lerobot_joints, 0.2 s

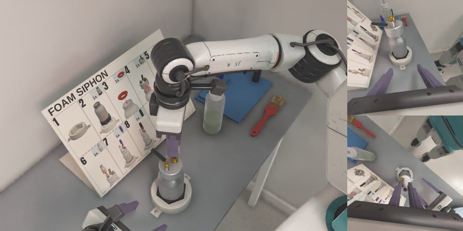R joints 111 -3 -84 68 -71 102 -151, 435 68 245, -1 0 -100, -70 71 0, 21. L joints 17 63 -19 119 -81 68 -45, 402 178 64, 16 -70 -69, -98 -22 0, 86. Torso joints 378. Base. Camera 77 333 909, 51 -37 -78, -60 -80 -1
{"right_j1.pos": 111.3, "right_j2.pos": -2.7, "right_j3.pos": -84.5, "right_j4.pos": 67.9, "right_j5.pos": -71.1, "right_j6.pos": 102.1, "right_j7.pos": -151.1, "right_grip.pos": 16, "left_j1.pos": 17.0, "left_j2.pos": 63.3, "left_j3.pos": -19.1, "left_j4.pos": 119.2, "left_j5.pos": -81.1, "left_j6.pos": 67.7, "left_j7.pos": -45.0, "left_grip.pos": 67, "t1.pos": 377.7, "forward.pos": 0.0, "left.pos": 0.0, "turn_left.pos": 0.0}

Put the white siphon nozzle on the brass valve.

{"right_j1.pos": 110.1, "right_j2.pos": -6.0, "right_j3.pos": -84.0, "right_j4.pos": 64.8, "right_j5.pos": -72.9, "right_j6.pos": 101.6, "right_j7.pos": -161.5, "right_grip.pos": 9, "left_j1.pos": 17.0, "left_j2.pos": 63.2, "left_j3.pos": -19.2, "left_j4.pos": 119.3, "left_j5.pos": -81.1, "left_j6.pos": 67.7, "left_j7.pos": -44.9, "left_grip.pos": 67, "t1.pos": 377.6, "forward.pos": 0.0, "left.pos": 0.0, "turn_left.pos": 0.0}
